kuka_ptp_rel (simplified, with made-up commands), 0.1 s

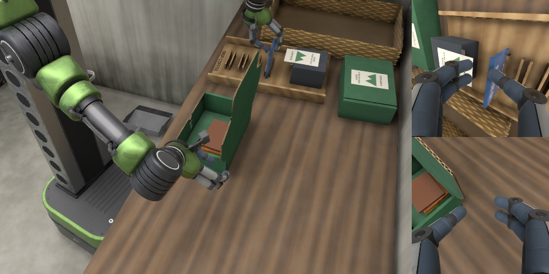R joints 8 34 39 50 -101 2, 654 -128 967, 37 61 -70, 86 -51 1, 39, tips 0 -29 145, 12 28 147, -12 28 146. L joints 24 9 86 -1 -104 -8, 541 414 955, 50 14 -86, -83 -23 -51, 22, tips 0 20 145, 12 -19 147, -12 -19 146. Torso joints 813. Base. Camera 933 -601 1687, -36 56 -74, 84 54 0

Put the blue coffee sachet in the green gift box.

R: PTP_REL {A1 0.00, A2 0.03, A3 -0.06, A4 0.00, A5 0.02, A6 -0.02}
R: GRIP(40.0)
L: PTP_REL {A1 0.88, A2 0.06, A3 -0.25, A4 -0.14, A5 0.22, A6 -0.89}
L: GRIP(22.8)
